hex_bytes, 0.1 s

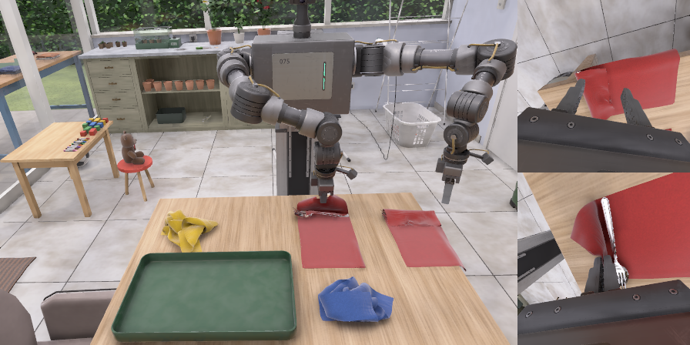R 191 682 1056, 3 96 27, -5 27 -96, 4. L 564 634 979, 0 100 0, -47 0 -88, 60. Base. Camera 756, -2 48 88, 100 4 0

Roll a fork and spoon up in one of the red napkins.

7FD86E7F386D8357F3F64800800800800800800745800800800
